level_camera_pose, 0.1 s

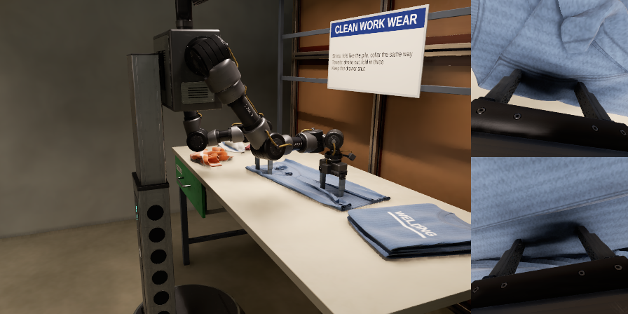R 380 505 1435, 0 100 0, 51 0 -86, 90. L 127 501 1726, 1 100 0, 51 0 -86, 90. Base. Camera 1340, 0 24 97, 100 1 0
R595626609500600500551500414090 L532625682501600500551500414090 B500500500

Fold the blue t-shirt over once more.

R596626611500600500557500418090 L528625678500600500557500418090
